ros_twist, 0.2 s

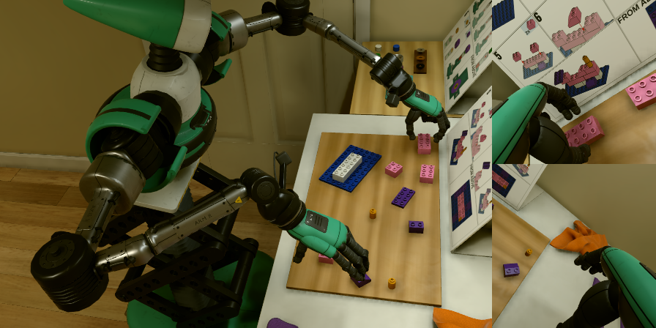R 462 -313 942, 1 0 -100, 100 0 1, 96, tips 15 -12 123, 21 106 124, 4 106 125, -13 107 122, -28 104 102. L 635 240 811, 0 -1 -100, -100 -3 0, 44, tips 15 -17 124, 24 -76 126, 7 -76 125, -10 -40 66, -22 -39 60. Base. Camera 578 -957 1743, -27 72 -64, 96 24 -14

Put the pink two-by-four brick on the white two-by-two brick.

right_twist: {linear: {x: 0.000, y: 0.000, z: 0.000}, angular: {x: 0.00, y: 0.00, z: 0.00}}
right_gripper: {position: 0.096}
right_thumb: {thumb_x: 0.000, thumb_y: 0.000, thumb_z: 0.000}
right_index: {index_x: 0.000, index_y: 0.000, index_z: 0.000}
right_middle: {middle_x: 0.000, middle_y: 0.000, middle_z: 0.000}
right_ring: {ring_x: 0.000, ring_y: 0.000, ring_z: 0.000}
right_little: {little_x: 0.000, little_y: 0.000, little_z: 0.000}
left_twist: {linear: {x: 0.002, y: -0.001, z: -0.076}, angular: {x: 0.00, y: 0.00, z: 0.00}}
left_gripper: {position: 0.043}
left_thumb: {thumb_x: 0.000, thumb_y: -0.008, thumb_z: 0.000}
left_index: {index_x: 0.000, index_y: 0.006, index_z: -0.001}
left_middle: {middle_x: 0.000, middle_y: 0.006, middle_z: 0.000}
left_ring: {ring_x: 0.000, ring_y: 0.000, ring_z: 0.000}
left_little: {little_x: 0.000, little_y: 0.000, little_z: 0.000}
cmd_vel: {linear: {x: 0.000, y: 0.000}, angular: {z: 0.00}}
